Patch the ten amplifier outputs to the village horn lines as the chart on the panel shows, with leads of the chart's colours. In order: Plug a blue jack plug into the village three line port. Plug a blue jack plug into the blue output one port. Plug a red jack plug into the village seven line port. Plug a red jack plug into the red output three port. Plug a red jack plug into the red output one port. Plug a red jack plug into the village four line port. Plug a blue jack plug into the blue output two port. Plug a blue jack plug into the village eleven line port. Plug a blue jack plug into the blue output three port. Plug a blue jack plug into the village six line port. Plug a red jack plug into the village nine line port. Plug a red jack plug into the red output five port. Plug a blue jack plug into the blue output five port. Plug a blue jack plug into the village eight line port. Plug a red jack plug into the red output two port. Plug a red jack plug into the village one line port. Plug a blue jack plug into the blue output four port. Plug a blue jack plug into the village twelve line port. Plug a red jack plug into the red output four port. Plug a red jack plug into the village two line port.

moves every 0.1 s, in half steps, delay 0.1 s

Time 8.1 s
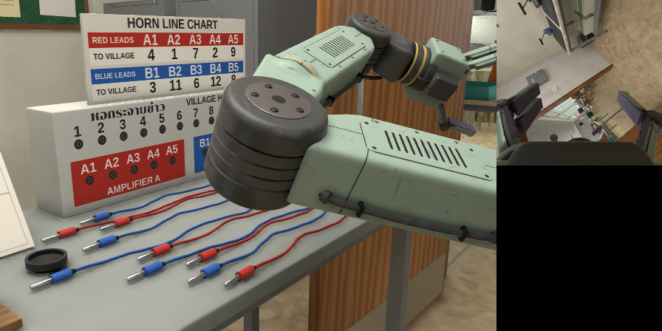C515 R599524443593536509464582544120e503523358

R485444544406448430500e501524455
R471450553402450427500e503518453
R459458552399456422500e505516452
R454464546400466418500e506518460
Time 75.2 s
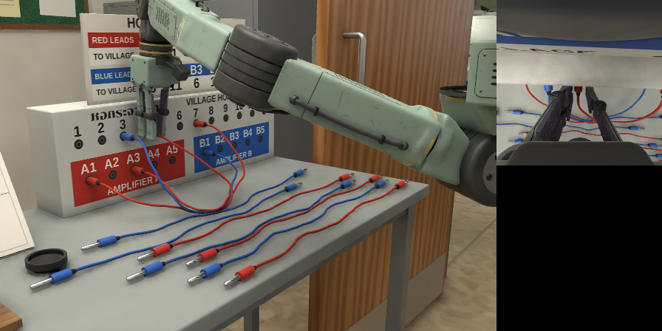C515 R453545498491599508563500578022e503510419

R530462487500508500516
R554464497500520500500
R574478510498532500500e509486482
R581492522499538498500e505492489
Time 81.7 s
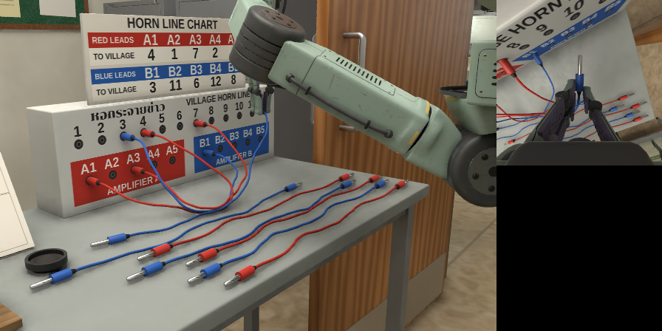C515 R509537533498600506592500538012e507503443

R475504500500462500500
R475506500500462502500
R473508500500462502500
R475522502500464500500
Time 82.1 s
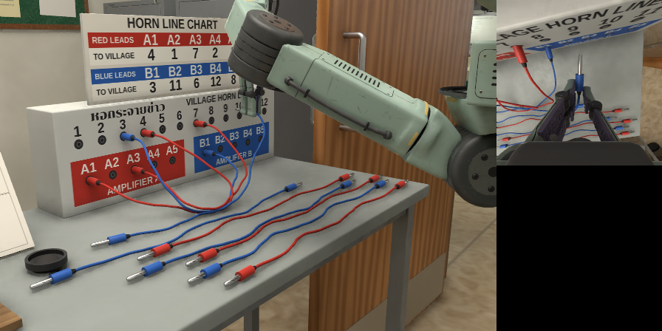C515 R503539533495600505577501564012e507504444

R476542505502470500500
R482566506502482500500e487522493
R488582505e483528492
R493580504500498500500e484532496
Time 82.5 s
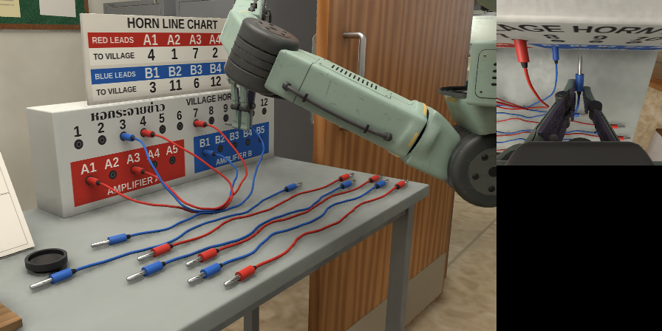C515 R498549534495600504564500577012e505507443

R495570505e486532499
R497550503e490524500
R498532501e494514499
R500514502
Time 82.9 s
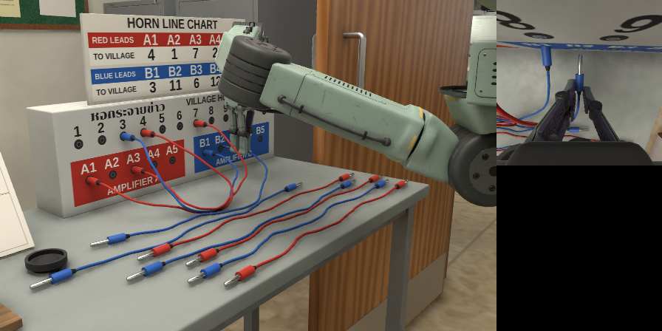C515 R497562535495600504564500577012e503513443

hold
hold
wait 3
R493498504499500498500
R485496511
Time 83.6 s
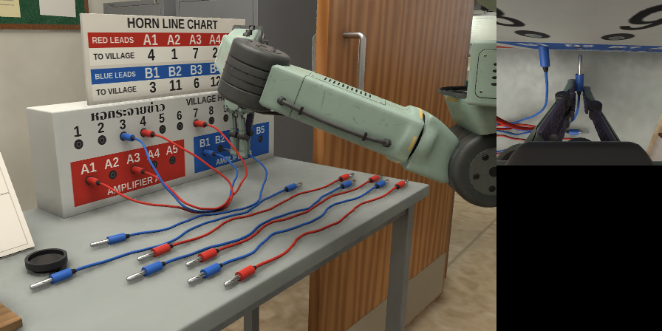C515 R497563535495600504564500577012e502513443

R485498513501500502500
R489500512508500510500
R490500508515500516500
R492500508518500519500e493504471
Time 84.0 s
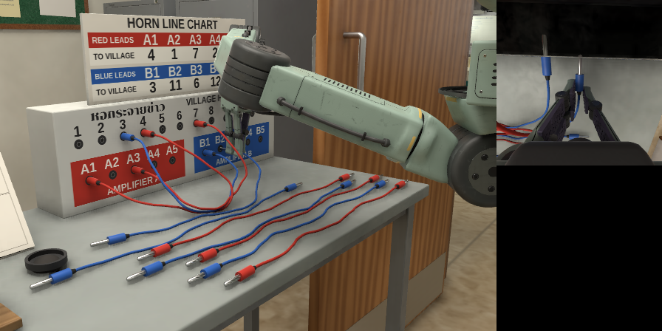C515 R494563537492599507564500577012e502514444

R487500511515500516500e492512482
R481498518509500513500e493520496
R474498523506500508500e497512512
R474498524505500505500
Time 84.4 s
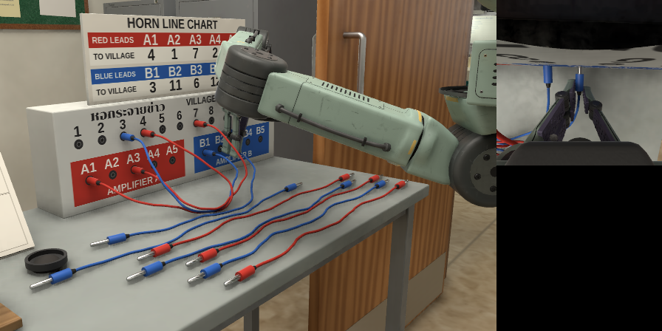C515 R492563539483598513564500577012e501516441

R476498521
hold
hold
R495500503
R500500500505500503510
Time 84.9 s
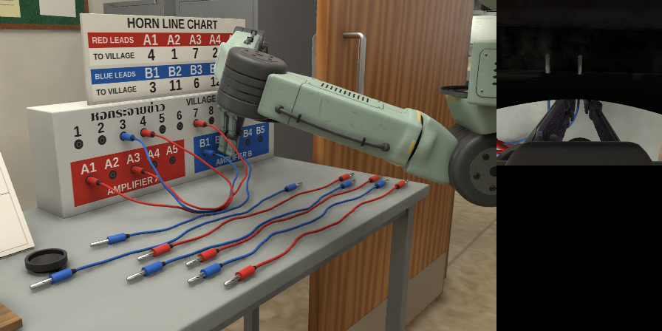C515 R490563541483598514564500577012e501517443

R502500499
R502500499501500502500
hold
R500494500
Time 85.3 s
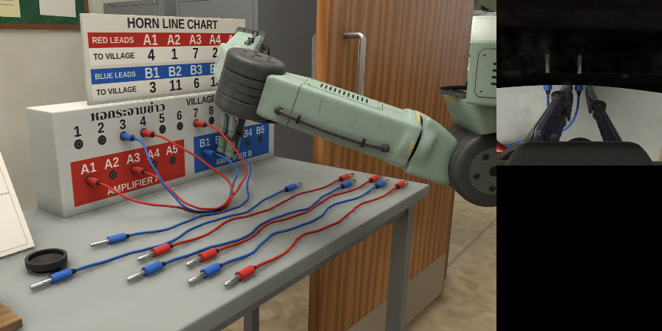C515 R490563541481597516564500577022e501517442

R503474497
R505450495
R508426492e513464499
R509418488e517456498
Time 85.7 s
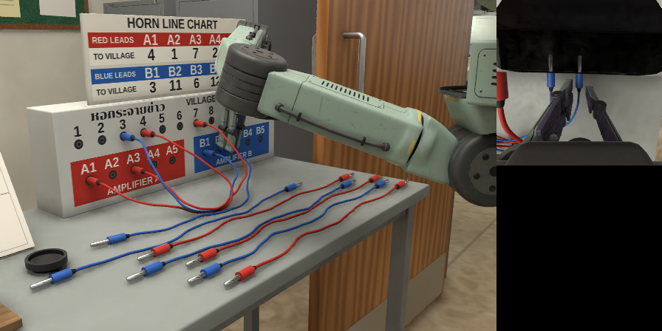C515 R491558540481597516564500577022e502515442

R504416468498492500500
R495430445499484498516
R482454420499472496500
R471476400497466495500e502482424
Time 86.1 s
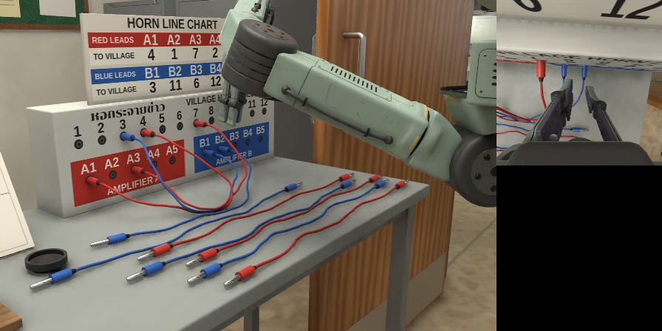C515 R492542534480597514559500580022e504507438

R460488392495460495500e503484418
R458492393496460493500e505490421
R457496397498460493500e506496425
R453498396498460493500e509498428
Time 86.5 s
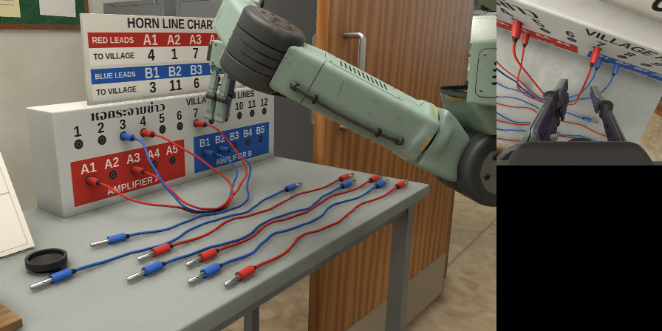C515 R485538513481598508537500593038e505504422

R452496402498462493500e512498435
R448498401498460493500e511500439
R447502403498460493500e512502443
R447506403498460493500e514504444
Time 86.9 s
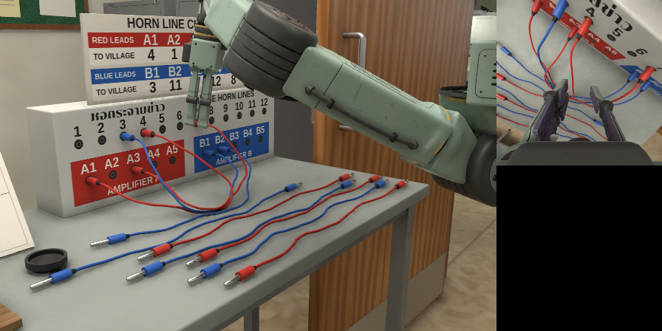C515 R477537495484599503513499599038e507504408

R449512405499462494500e513508448
R448516407499460496500e513512448
R449528405499460496500e512516449
R449536405501462494500e512520449
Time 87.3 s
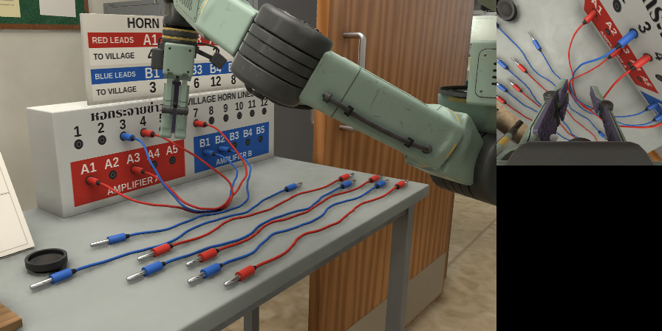C515 R465539473489599498481500598038e510505396

R450550408501464494500e512524449
R455558413501464496500
R460568420501468496500
R466574428503472497500
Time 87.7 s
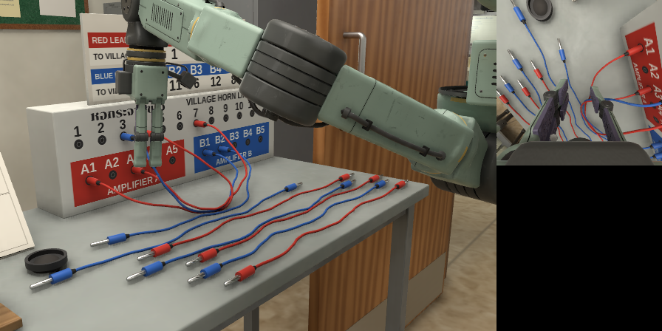C515 R455549454493600497456500590038e512510386

R472574444500478498500
R483564461500484498500e504528476
R492546482500492500500e503516486
R496530491
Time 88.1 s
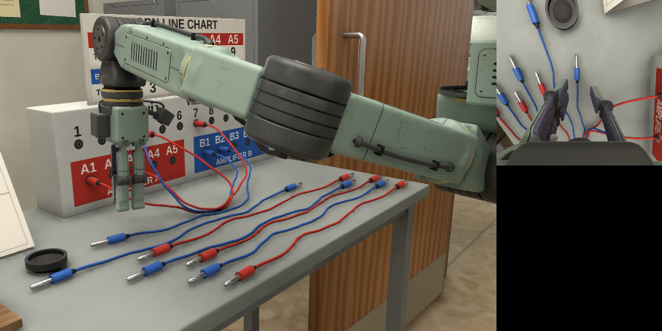C515 R449562443496600497443500582038e513518379

R499516498
R500504500500500500500
hold
hold
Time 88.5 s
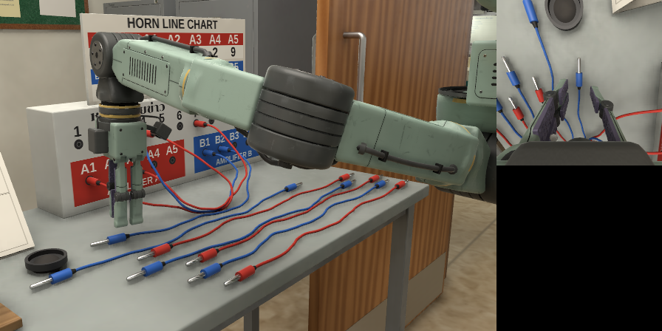C515 R449567441496600497441500581038e513520378

R503516503500500500484
R505534505500498500500
R503544503
R501540502
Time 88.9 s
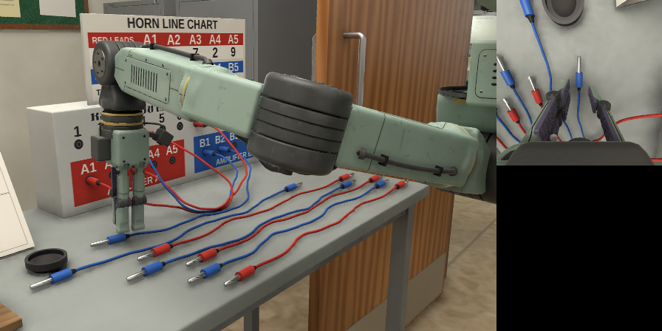C515 R449572441496600497440500580029e513522377

R500526500
hold
hold
R502500500500500500478
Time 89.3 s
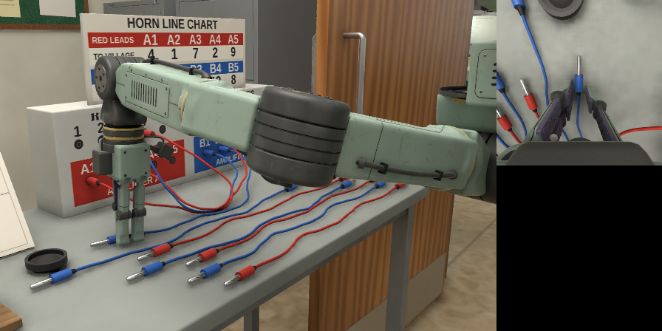C515 R449576441496600497440500580022e513525377

hold
hold
hold
hold
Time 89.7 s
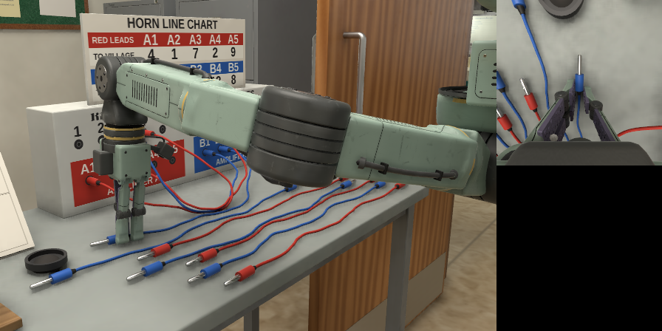C515 R450576441496600497440500580013e513525377

hold
hold
hold
hold
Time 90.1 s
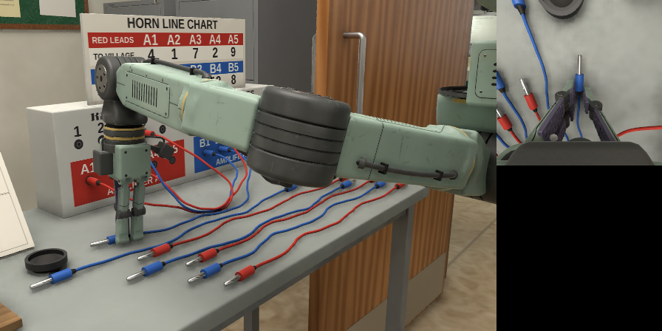C515 R450576441496600497440500580013e513525377

hold
R505476505e503480503
R511452513500504500500
R522430530500510502500
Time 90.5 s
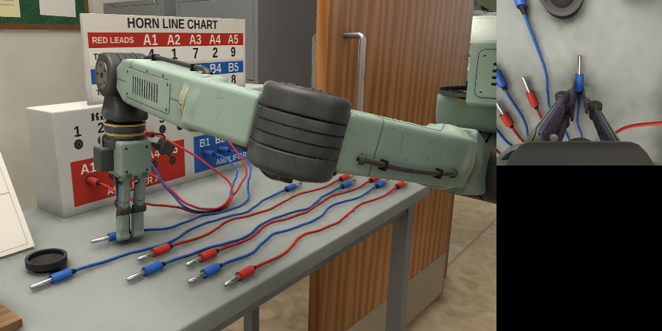C515 R450573442496600497440500580012e513523377

R532422547500516500500
R537420560498520500500e495454536
R541422568498522500500
R544428574500524500500
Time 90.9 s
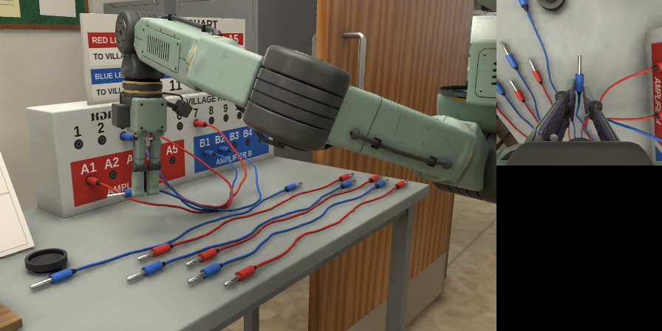C515 R457557452495600497450500587012e513516381

R547436579500526498500
R550444582500528498500e487472552
R553450587500530500500e491470555
R555458589500530500500e490474557
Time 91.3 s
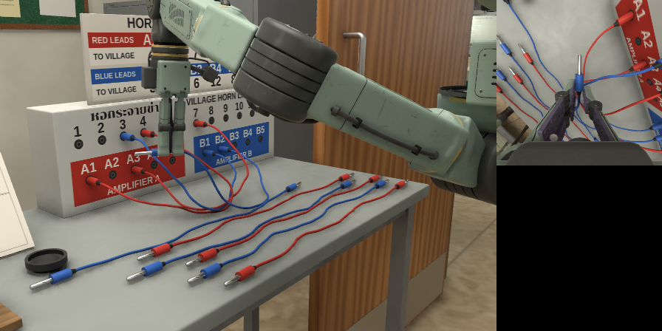C515 R465546466495600498465500594012e510509391

R556468592500532500500e487482563
R556476594500532500500e486486565
R559482597502532500500e487488569
R559490597502532499500e487494571
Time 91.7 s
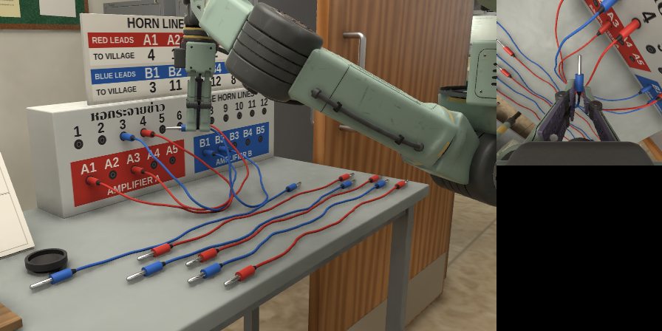C515 R478538488494600499489501599012e508504404

R557498594500532498500e488498573
R558500599500534500500e491498580
R557502596502532500500e495500579
R559500597502532500500e501500582
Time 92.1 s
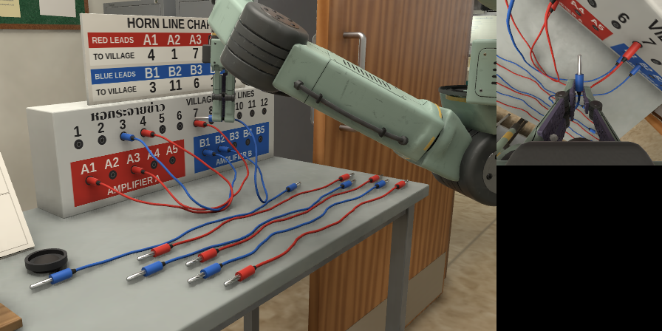C515 R490537508494600500513501599012e505503420

R559502595502532500500e505502583
R559502597502532500500e507502588
R559502597502532500500e511504589
R560504599502534500500e519504593
